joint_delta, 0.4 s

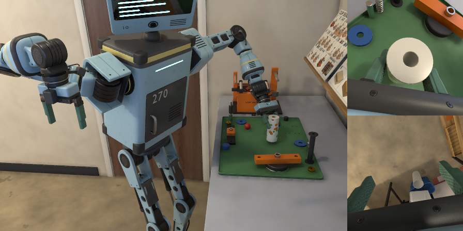R joints 71 138 -40 128 -54 98 -102, 126 -497 1234, 0 1 -100, 97 26 1, 110. L joints -34 101 -5 110 -123 -4 22, 390 434 887, 60 -37 -71, -50 -86 2, 52. Torso joints 506. Base. Camera 926 -921 1627, -60 68 -43, 77 64 -7

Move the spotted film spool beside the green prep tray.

R500500499500499500500500 L463505528490499489499488 B500500500
